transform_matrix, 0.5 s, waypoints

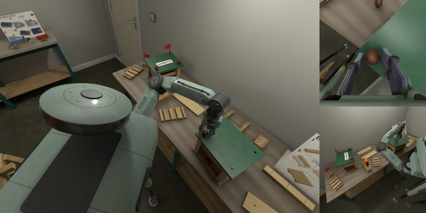R 364 -409 246, 0 0 -100, -1 -100 0, 43. Base. Camera -102 -267 957, 63 16 -76, 24 -97 0
matrix: 1.000 -0.008 0.004 0.364 -0.008 -1.000 -0.001 -0.409 0.004 0.001 -1.000 0.246; gripper: 0.043
base: 0.000 0.000 0.000

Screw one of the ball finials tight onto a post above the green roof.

matrix: 0.414 0.910 0.002 0.363 0.910 -0.414 -0.006 -0.409 -0.004 0.004 -1.000 0.246
